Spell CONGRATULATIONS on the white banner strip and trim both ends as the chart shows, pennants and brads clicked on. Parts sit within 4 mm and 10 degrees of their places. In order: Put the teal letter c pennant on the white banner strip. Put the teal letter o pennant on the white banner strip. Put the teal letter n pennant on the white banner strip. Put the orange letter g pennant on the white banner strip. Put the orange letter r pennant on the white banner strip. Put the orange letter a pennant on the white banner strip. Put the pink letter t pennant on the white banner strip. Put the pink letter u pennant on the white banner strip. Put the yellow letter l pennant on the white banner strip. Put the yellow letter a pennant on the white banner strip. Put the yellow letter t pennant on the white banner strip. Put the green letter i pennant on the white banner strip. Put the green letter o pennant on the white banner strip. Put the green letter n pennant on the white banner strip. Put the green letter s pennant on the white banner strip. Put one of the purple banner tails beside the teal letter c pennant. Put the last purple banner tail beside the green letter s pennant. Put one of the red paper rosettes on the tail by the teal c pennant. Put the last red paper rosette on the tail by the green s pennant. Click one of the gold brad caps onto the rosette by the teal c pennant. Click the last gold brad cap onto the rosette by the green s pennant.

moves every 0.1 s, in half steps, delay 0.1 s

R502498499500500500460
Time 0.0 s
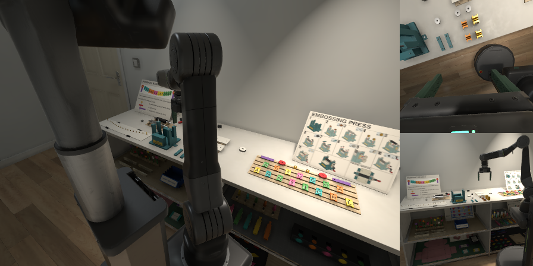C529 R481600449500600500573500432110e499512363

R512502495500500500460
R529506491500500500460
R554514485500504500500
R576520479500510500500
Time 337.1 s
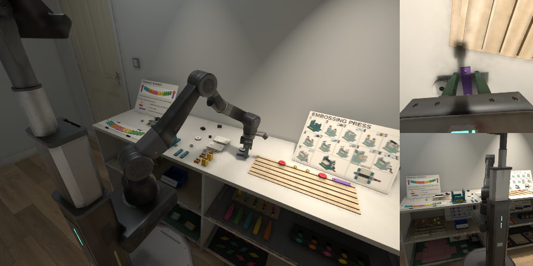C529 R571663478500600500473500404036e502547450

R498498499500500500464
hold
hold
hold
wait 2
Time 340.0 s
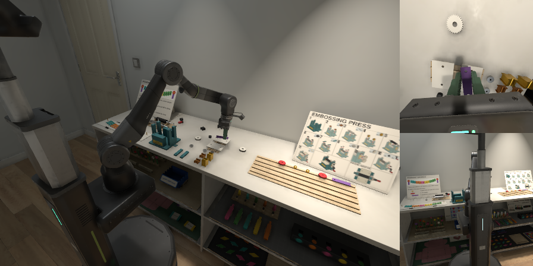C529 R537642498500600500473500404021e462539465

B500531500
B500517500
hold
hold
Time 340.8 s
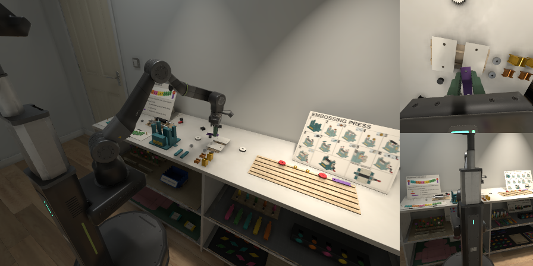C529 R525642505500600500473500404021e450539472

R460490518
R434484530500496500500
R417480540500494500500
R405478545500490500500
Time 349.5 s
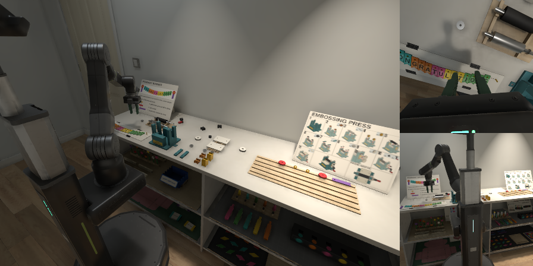C529 R383631560499600500600501491036e380523481

R600472459500474500500
R602470459501474498500
R602472459501472498500
R602474459498472499500
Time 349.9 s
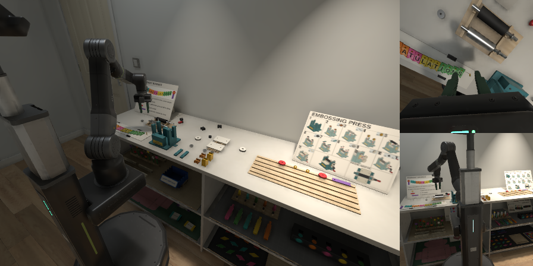C529 R405625551499600500599501511036e389519473

R605476458498472499500
R604480460501472498500
R605484458501472498500
R605486458501472498500
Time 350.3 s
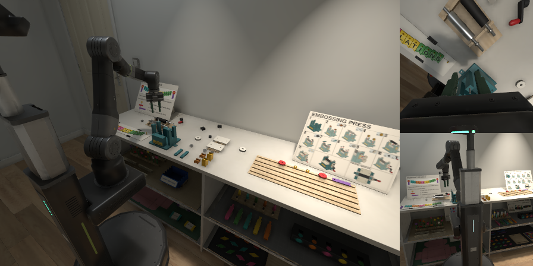C529 R427620542499600500595501532036e397517468

R604490460501472498500
R602494459501472498500
R604500460498472499500
R605504458498474499500
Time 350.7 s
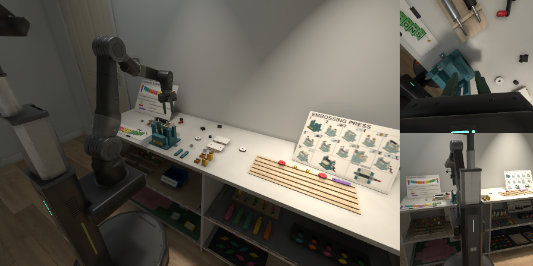C529 R450618534499600500586500552036e404517465

R605510458501476498500
R602512459501476498500
R602516459501476498500
R602518459501476498500
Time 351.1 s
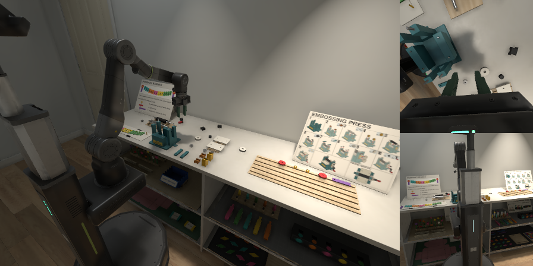C529 R473620525499600500574501567036e415519467

R602522459501478498500
R600524461498480499500
R600526461498482499500
R600528461501484498500
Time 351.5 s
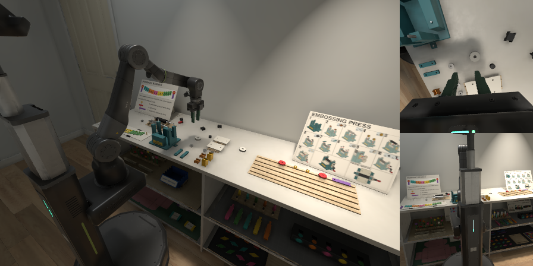C529 R496625516499600500561501579036e428525469

R598528458501486498500
R598526460501486498500
R598526460
R600526461501496498500
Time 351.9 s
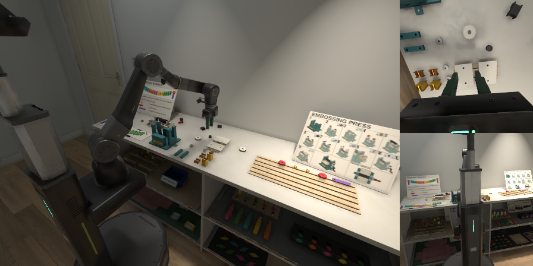C529 R518632507499600500552501586036e443533471

R600528461
R598528460
R593526461
R586522465
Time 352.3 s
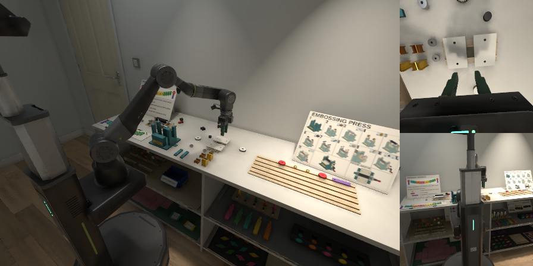C529 R541638499499600500550501587036e459546470

R567518473
R546512481
R521504491
hold
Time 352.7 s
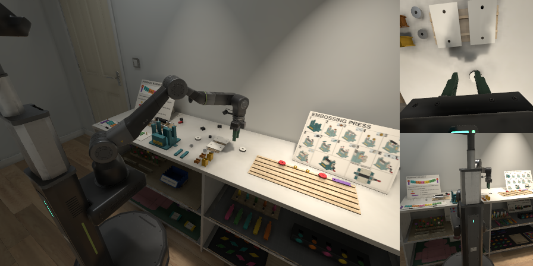C529 R556643493499600500550500586036e470558469

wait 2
R498498499
hold
R496498499
R494498500
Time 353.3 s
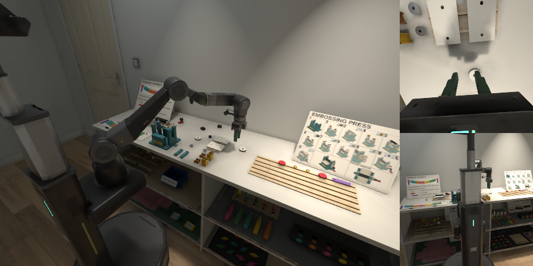C529 R557643492500600500550500586036e471559469

hold
hold
hold
B500498500
B500493500
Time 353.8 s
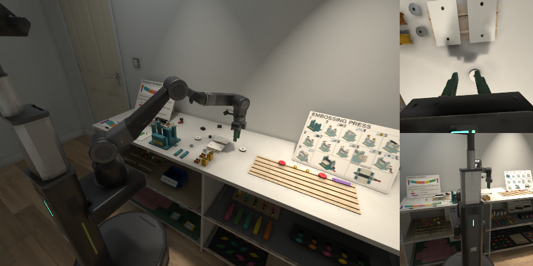C529 R557643493500600500550500586036e470558469

B500485500
R501498498 B500476500
B500469500
B500462500
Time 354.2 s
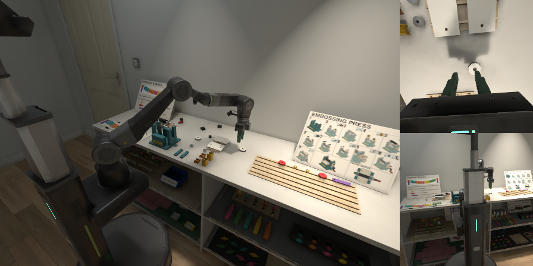C529 R563642489500600500550500586036e476558466

B500455501
B500449501
B500444500
B500440500
